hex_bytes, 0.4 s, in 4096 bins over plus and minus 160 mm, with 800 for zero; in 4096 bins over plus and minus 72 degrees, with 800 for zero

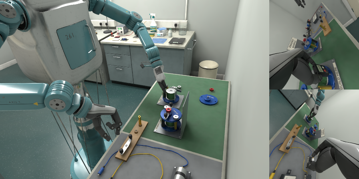R -116 447 431, 22 94 -26, 77 0 64, 12, tips 15 28 124, 15 65 126, 7 44 74. L 121 569 876, 30 95 1, -7 1 100, 21, tips 15 -21 124, 15 -69 125, 7 -45 63. Base. Camera 656, -5 53 84, 100 9 0

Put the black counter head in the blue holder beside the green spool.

800800800800800800E11800800800800800800800800800817808843800800800F24800800800800800800800800800800800800
